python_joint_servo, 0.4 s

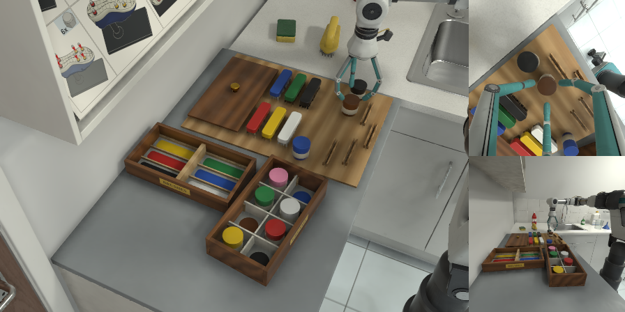R joints 87 104 -90 111 -91 87 82, 309 -515 83, 0 0 -100, -25 97 0, 59, tips 0 -36 200, 31 18 199, -31 18 199. Torso joints 415. Base. Camera 301 682 1087, 20 -64 -74, -96 -29 0
arm.servo_j([1.524, 1.819, -1.568, 1.937, -1.587, 1.516, 1.435])
arm.gripper.move(0.059)
arm.move_thumb(0.000, -0.036, 0.200)
arm.move_index(0.031, 0.018, 0.199)
arm.move_middle(-0.031, 0.018, 0.199)
torso.move(0.415)
base.move(0.000, 0.000, 0.000)

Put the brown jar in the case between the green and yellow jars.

arm.servo_j([1.495, 1.814, -1.607, 1.934, -1.604, 1.450, 1.438])
